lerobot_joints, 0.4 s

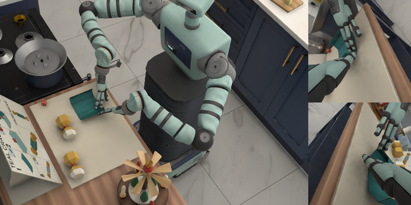R joints 70 56 -63 122 75 -80 45, 471 -98 5, 16 -23 -96, 56 82 -10, 26, tips 47 87 63, 22 122 80, 3 130 85. L joints 64 51 -49 115 86 -87 25, 494 99 29, 19 22 -96, -41 90 13, 24, tips 47 -87 62, 22 -120 82, 4 -129 86. Torso joints 210. Base. Camera 1045 838 1433, -43 -42 -80, -79 60 11
{"right_j1.pos": 70.1, "right_j2.pos": 56.0, "right_j3.pos": -63.4, "right_j4.pos": 122.0, "right_j5.pos": 75.2, "right_j6.pos": -79.8, "right_j7.pos": 44.8, "right_grip.pos": 32, "right_thumb_x.pos": 46.6, "right_thumb_y.pos": 87.2, "right_thumb_z.pos": 62.8, "right_index_x.pos": 21.9, "right_index_y.pos": 121.6, "right_index_z.pos": 79.7, "right_middle_x.pos": 2.8, "right_middle_y.pos": 129.9, "right_middle_z.pos": 84.7, "left_j1.pos": 64.2, "left_j2.pos": 51.1, "left_j3.pos": -48.9, "left_j4.pos": 115.4, "left_j5.pos": 86.2, "left_j6.pos": -87.0, "left_j7.pos": 25.4, "left_grip.pos": 30, "left_thumb_x.pos": 46.7, "left_thumb_y.pos": -87.4, "left_thumb_z.pos": 62.4, "left_index_x.pos": 22.3, "left_index_y.pos": -119.6, "left_index_z.pos": 82.3, "left_middle_x.pos": 3.7, "left_middle_y.pos": -128.9, "left_middle_z.pos": 85.6, "t1.pos": 209.7, "forward.pos": 0.0, "left.pos": 0.0, "turn_left.pos": 0.0}

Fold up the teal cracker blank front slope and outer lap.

{"right_j1.pos": 70.5, "right_j2.pos": 55.8, "right_j3.pos": -63.8, "right_j4.pos": 121.6, "right_j5.pos": 76.2, "right_j6.pos": -80.5, "right_j7.pos": 44.7, "right_grip.pos": 29, "right_thumb_x.pos": 46.7, "right_thumb_y.pos": 87.4, "right_thumb_z.pos": 63.0, "right_index_x.pos": 23.4, "right_index_y.pos": 119.6, "right_index_z.pos": 81.7, "right_middle_x.pos": 5.0, "right_middle_y.pos": 127.9, "right_middle_z.pos": 85.6, "left_j1.pos": 60.7, "left_j2.pos": 51.9, "left_j3.pos": -48.7, "left_j4.pos": 114.8, "left_j5.pos": 83.6, "left_j6.pos": -84.1, "left_j7.pos": 21.9, "left_grip.pos": 31, "left_thumb_x.pos": 46.7, "left_thumb_y.pos": -87.6, "left_thumb_z.pos": 62.4, "left_index_x.pos": 22.8, "left_index_y.pos": -120.7, "left_index_z.pos": 81.0, "left_middle_x.pos": 3.0, "left_middle_y.pos": -128.9, "left_middle_z.pos": 85.7, "t1.pos": 209.5, "forward.pos": 0.2, "left.pos": 0.1, "turn_left.pos": 0.0}
